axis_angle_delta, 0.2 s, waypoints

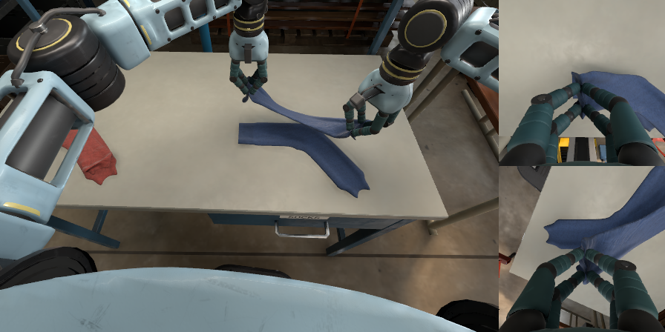R 465 -204 966, 0 0 -100, 78 63 0, 0, tips 19 -4 132, 19 12 131, -19 14 131, -19 -3 131. L 571 61 967, 0 0 -100, 9 -100 0, 0, tips 18 7 132, 19 -9 132, -19 -8 132, -19 9 132. Base. Head 7 60. Camera 118 4 1347, 49 6 -87, 12 -99 0

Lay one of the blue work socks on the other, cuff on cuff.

right position: 0.1 0.1 0.0; rotation: -0.84 0.54 0.07 0.1; gripper: 0.0; thumb: 0.0 1.0 -0.5; index: 0.0 -1.6 -0.6; middle: 0.0 -1.3 -0.5; ring: 0.0 1.2 -0.6
left position: 0.1 0.1 -0.1; rotation: -0.87 0.49 -0.02 0.1; thumb: 0.0 -1.3 -0.6; index: 0.0 1.7 -0.8; middle: 0.0 1.6 -0.8; ring: 0.0 -1.7 -0.8
base: -1.1 -1.8 -0.3
